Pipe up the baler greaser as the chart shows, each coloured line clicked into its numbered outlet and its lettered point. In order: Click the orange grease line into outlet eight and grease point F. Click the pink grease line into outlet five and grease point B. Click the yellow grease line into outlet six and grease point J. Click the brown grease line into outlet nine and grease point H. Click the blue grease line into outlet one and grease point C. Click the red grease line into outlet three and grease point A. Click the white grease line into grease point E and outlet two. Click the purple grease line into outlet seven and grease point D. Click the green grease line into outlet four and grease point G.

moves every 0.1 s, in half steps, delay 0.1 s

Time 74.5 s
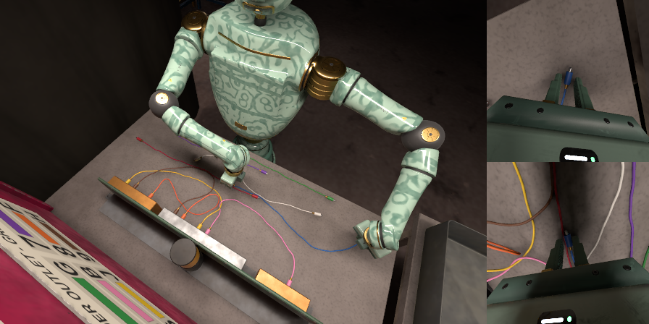C558 R491709350490599504546501589019e439631383 L616708292524597511542500409024e625615342

R500502500
hold
R501500502500500500481 L501500502500500500476
hold
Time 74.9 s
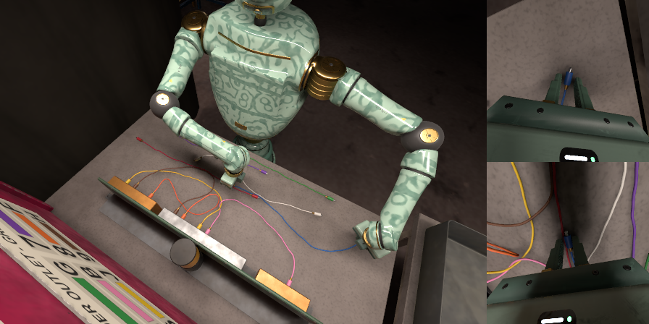C558 R491710350490599504546501589016e439632383 L616708291524597511542500409022e625615342

hold
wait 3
R498492501 L498486501
R498482501 L498470501
R498470501 L493450500500506500500
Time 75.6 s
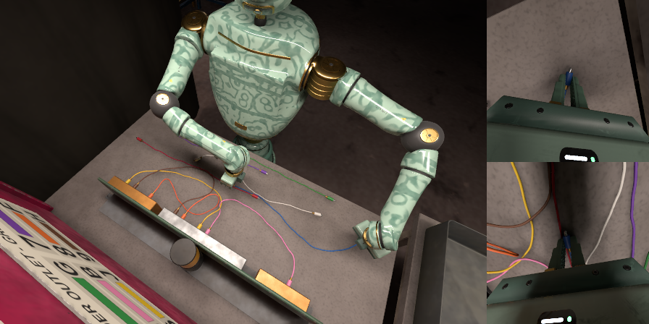C558 R492709350490599504546501589012e439631383 L616708291524597511541500409011e625615342

R498462501500498500500 L482436502500516500500
R494454499500490500500 L463434501500528500500
R488448496502480499500 L443442502501534502500
R479448489502474499500 L428458502500538500500
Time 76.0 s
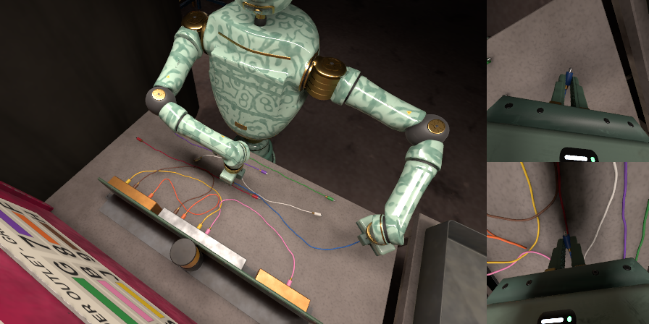C558 R491702350490599504543501590012e437626383 L612696292524597508531500405011e628613346

R473454486500472500500 L419472502500538500500
R465464481500472500500 L415482503500538500500e481492472
R459470478499472498500 L415488503501538502500e473488467
R455478476499474498500 L415490503501538502500
